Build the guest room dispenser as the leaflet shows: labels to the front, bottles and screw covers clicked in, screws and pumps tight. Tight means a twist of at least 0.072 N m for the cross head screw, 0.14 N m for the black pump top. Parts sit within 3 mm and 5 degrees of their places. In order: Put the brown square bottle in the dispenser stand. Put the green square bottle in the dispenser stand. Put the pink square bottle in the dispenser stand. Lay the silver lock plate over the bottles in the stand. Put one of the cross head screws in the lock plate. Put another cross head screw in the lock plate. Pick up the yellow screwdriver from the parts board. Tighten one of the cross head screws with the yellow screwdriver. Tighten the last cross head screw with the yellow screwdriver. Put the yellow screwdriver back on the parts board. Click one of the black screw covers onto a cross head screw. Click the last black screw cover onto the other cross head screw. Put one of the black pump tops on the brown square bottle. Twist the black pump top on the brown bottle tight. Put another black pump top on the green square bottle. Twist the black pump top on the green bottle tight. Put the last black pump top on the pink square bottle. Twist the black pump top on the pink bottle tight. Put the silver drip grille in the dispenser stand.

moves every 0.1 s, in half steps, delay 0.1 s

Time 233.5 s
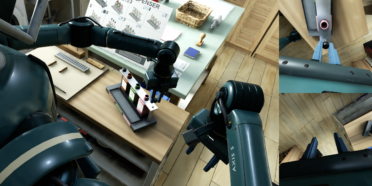C543 R558618323500600500433500574046e549586252 L540648399500600500597500526017e468599420

hold
hold
L500508500
L500514500e496500503
L498522500
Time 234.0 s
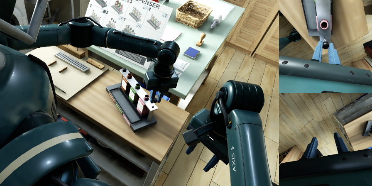C543 R558618323500600500433500574046e549586252 L540649399500600500597500526017e468599420

L498526500
L500526500
L500520500
L500514498
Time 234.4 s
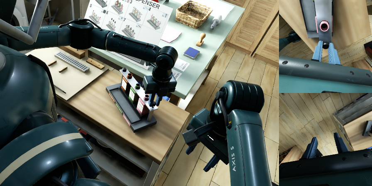C543 R558618323500600500433500574046e549586252 L540654399500600500597500526017e468601421

L502512498
L502510498
L502512498
L502514498
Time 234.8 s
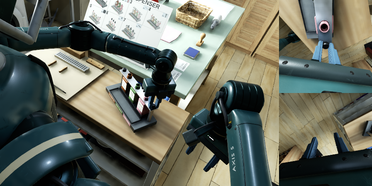C543 R558618323500600500433500574046e549586252 L540656399500600500597500526017e468602420

L500520500
L502522498
hold
hold
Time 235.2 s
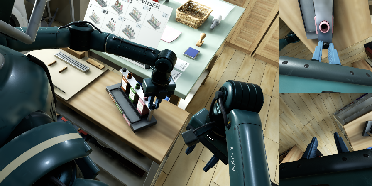C543 R557618323500600500433500574046e549586252 L540656399501600500596499526017e468602420

hold
L500506500
L500492500
L500490498
hold
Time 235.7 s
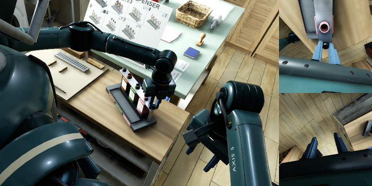C543 R558619323500600500433500574046e549586252 L540656399500600500597500526017e468603420

hold
L502494500
hold
hold
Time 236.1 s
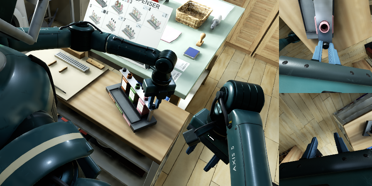C543 R558618323500600500433500574046e549586252 L540656399500600500597500526017e468603420

hold
L500496500
L500500500500500500513
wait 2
L500502500
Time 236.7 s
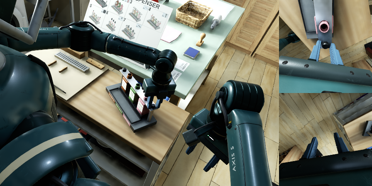C543 R558618323500600500433500574046e549586252 L540656398500600500597500526030e468602420

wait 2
L500496498
L498488500
L493476506500496500500
L483470516500490500522
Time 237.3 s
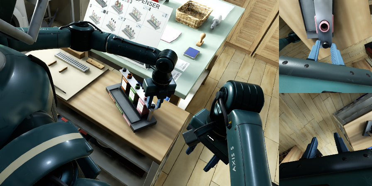C543 R558618323500600500433500574046e549586252 L540655398500600500597500526030e468602420

L466472533498482498500
L451478549498472498500e453492559
L433488564498462500500
L422494577500456500500
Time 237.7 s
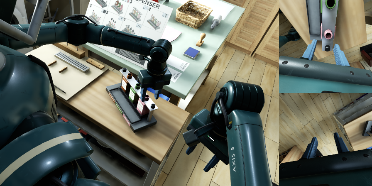C543 R558618323500600500433500574046e549586252 L533650404501600499593499538052e462600428

L415502583498452500500
L413502585498450500500
L413500585498452500500
L415500583498452500500e407502545
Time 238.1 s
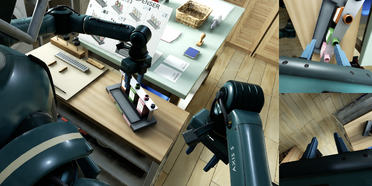C543 R558618323500600500433500574046e549586252 L517649421502600499575499566052e444602442

L415500583498452500500e406498537
L415502583498452500500e404494532
L415502583498452500500
L414502587498450500500
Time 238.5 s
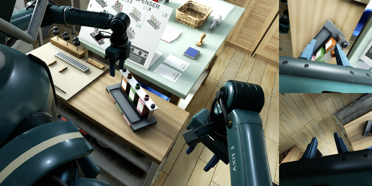C543 R558618323500600500433500574046e549587252 L496649440503600499544500590052e418602452

L412500587500450500500
L411502585500450500500
L412502587500450500500
L413502585500450500500
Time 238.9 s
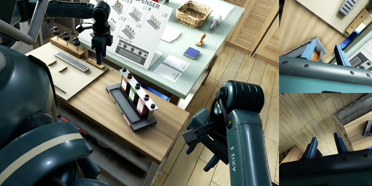C543 R558618323500600500433500574046e549586252 L478649458504600500509500600052e399602453

L412502587500450500500
L410500588500450498500
L412502587500450498500e438484488
L412500587500450500500
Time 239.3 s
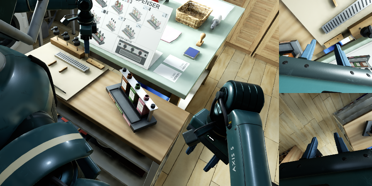C543 R558618323500600500433500574046e549586252 L462650473504600501477500597052e388601451

L414500587500450500500
L412502587500450500500
L411502585502450500500
L411502585502452500500
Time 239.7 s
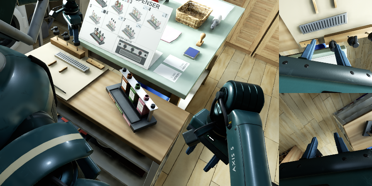C543 R558618323500600500433500574046e549587252 L443650492504600502444501583052e378599449

L412502587502452498500
L415504585502452500500
L428506570502458500500
L444506556500468500500
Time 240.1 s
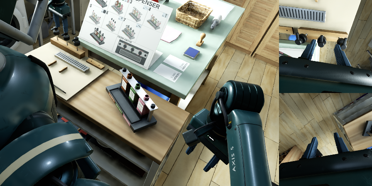C543 R558618323500600500433500574046e549587252 L422651511503600504416501555052e377598448

L464508536500480500500
L482508520502490502500
L493504507502496502500
hold
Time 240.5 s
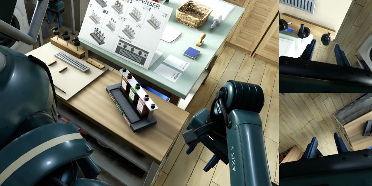C543 R558618323500600500433500574046e549587252 L416652518503600505410501543052e379599449

hold
hold
L500506500
L502512500
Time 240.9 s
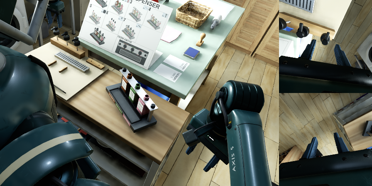C543 R558618323500600500433500574046e549587252 L415652518503600505410500543052e379599449

L502520500e503496504
L502526500500502502490e505502503
L502530500e505506503
L502534500
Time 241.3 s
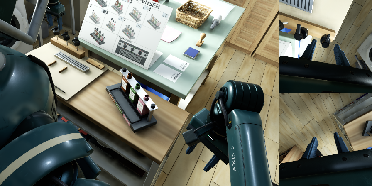C543 R558618323500600500433500574046e549586252 L416657518502600505410499544045e379599449

L502530502500500500500
L500528500
L500520500
L500512500
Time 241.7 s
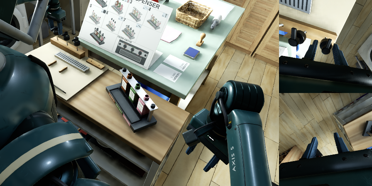C543 R558618323500600500433500574046e549586252 L416663518502600505410499544042e380601449

L500506500
hold
hold
L500500500500500500460
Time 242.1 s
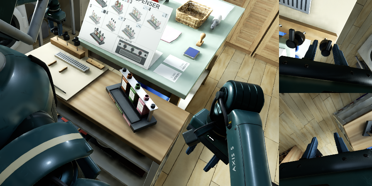C543 R558618323500600500433500574046e549586252 L416664518502600505410499544042e380602449

L500500500500500500460
L500500500500500500463
hold
hold
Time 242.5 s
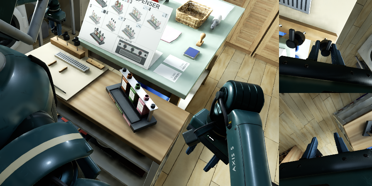C543 R558618323500600500433500574046e549586252 L416664518502600505410499544030e380602449

hold
L500492500
L500484500
L500470498
L500458498
L498448498
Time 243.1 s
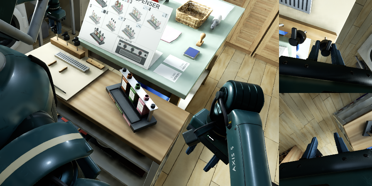C543 R558618323500600500433500574046e549586252 L416661518502600505410499544030e380601449

L499444496
L505442493
L512440487498502500500
L520436480498504500500
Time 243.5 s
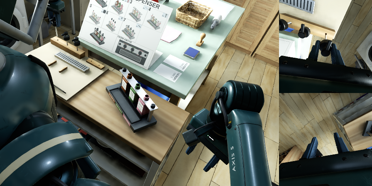C543 R558618323500600500433500574046e549586252 L416649517502600505410499544030e378598449

L535432472500506500500
L551436459500506500500
L565446448498508500500
L579466437498510500500e516492507
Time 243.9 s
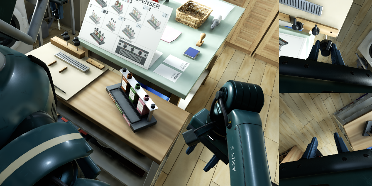C543 R558618323500600500433500574046e549586252 L423636511502600505412499547030e379595449

L588484431498512500500e518492507
L593496424498514500500
L593498424498514500500
L597502423496514501500
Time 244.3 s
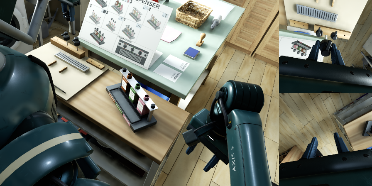C543 R558618323500600500433500574046e549586252 L441631498502600504416499554030e382593450

L595500426496512501500
L595500424498512500500
L595500424500514500500
L595500424498514500500
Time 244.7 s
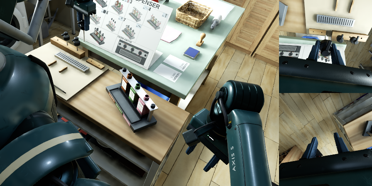C543 R558618323500600500433500574046e549586252 L461631482501600503421499562030e393595452

L595500426498514500500e574498503
L595500426498512500500e582494500
L595498424498512500500e587498495
L595500424498514500500e585502489
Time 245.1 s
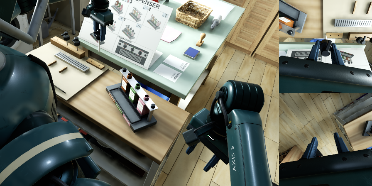C543 R558618323500600500433500574046e549586252 L480631466501600502428499569030e408595453

L595500426498514500500e591494484
L595500424498514500500
L591500426500512500500
L581500437500510498500
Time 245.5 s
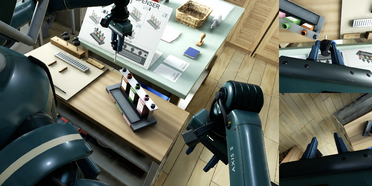C543 R558618323500600500433500574046e549587252 L503631449500600500436500577030e432594448

L563504448500508498500
L542506467500506500500
L525506481500504500500
L511504492
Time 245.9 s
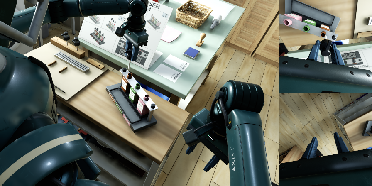C543 R558618323500600500433500574046e549587252 L514632440500600500439500580030e441594444

hold
L500500500
hold
hold
L498506500500498500500
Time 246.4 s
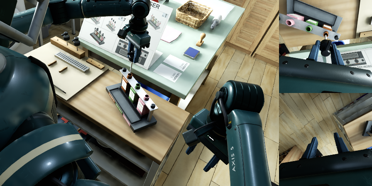C543 R558618323500600500433500574046e549587252 L516632439500600500440500580030e442594444

L498516502500496500500
L498536502500496500500
L500550502
L500548500
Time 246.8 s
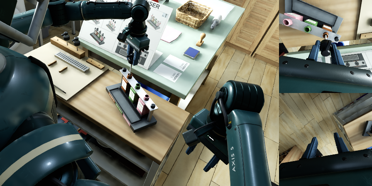C543 R558618323500600500433500574046e549587252 L515639439500600500438500579030e442598444

L500534500
L500518500
hold
hold
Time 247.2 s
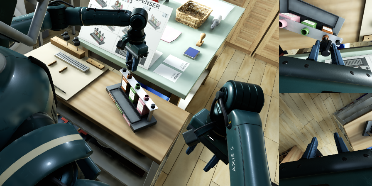C543 R558618323500600500433500574046e549587252 L515644439500600500438500579030e441600444

hold
L500510498500498500500
L500520498
L500530498
L500532500e496506501
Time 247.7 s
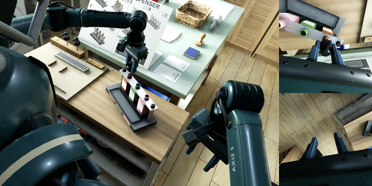C543 R558618323500600500433500574046e549587252 L515646439500600500438500578030e441601444

L500528500e496504501
L500520500e498504500
L502516500e500510498
L502514502
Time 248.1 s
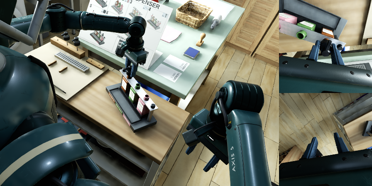C543 R558618323500600500433500574046e549587252 L515651439500600500438500578030e440603444

L500512500
L500510500
hold
hold
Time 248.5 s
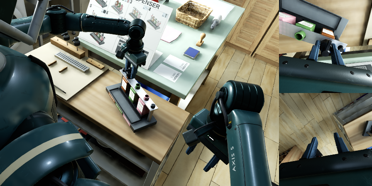C543 R558618323500600500433500574046e549587252 L515654439500600500438500578030e440604444

L498504498500544500500
L498504498500590500500
L498504498500614500500
L498504498502618500500e498492502
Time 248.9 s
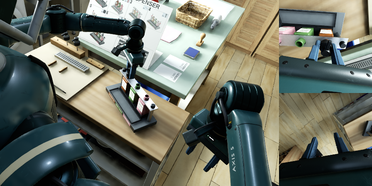C543 R558618323500600500433500574046e549586252 L516654439501600500473500596030e440604444

L498504500502618502500
L498504500502616502500
L498504500502616502500
L498504500502616502500e500488502
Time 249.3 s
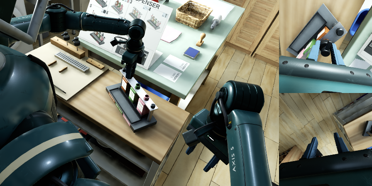C543 R558618323500600500433500574046e549586252 L515654439500600499553501585030e440603444

L498504500502616500500
L498504502502618500500
L498504502502616500500
L498504502502618500500
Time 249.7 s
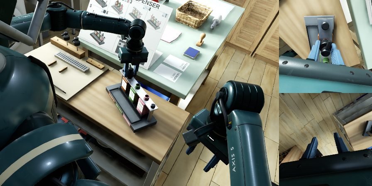C543 R558618323500600500433500574046e549587252 L515654439500600499598501519030e440601444

L500504502504616499500e500494500
L500502502504616499500
L500502502502616500500
L500502502502616500500
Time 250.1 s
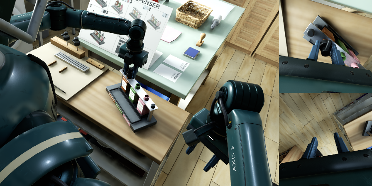C543 R558618323500600500433500574046e549586252 L515654439499600500580500441030e441600444

L500502502502616500500e498492502
L500502502502608500500
L500502500502570500500
hold
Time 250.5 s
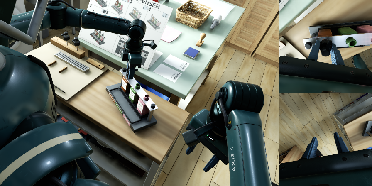C543 R558618323500600500433500574046e549586252 L515654439500600500515500401030e440599444

hold
hold
L502502500500500500510
hold
hold
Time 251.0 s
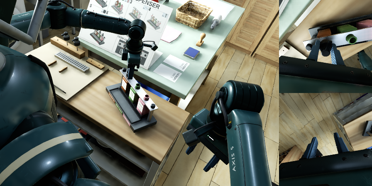C543 R558618323500600500433500574046e549586252 L515654439500600500510500400036e441599444

hold
L500488500
L500468500
L500454502
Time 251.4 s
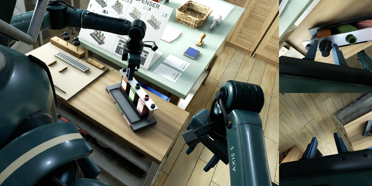C543 R558618323500600500433500574046e549586252 L515654439500600500510500400040e441599444

L500450500
L498462500500474500500
L500480500500426500500e498490500
L498498500498390500500e500498500
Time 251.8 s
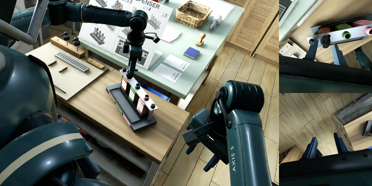C543 R558618323500600500433500574046e549586252 L515644439500600500516500401040e441595445

L500502500498378500500
L500502500498378500500
L500500500498376500500e502502500
L500500500500374500500
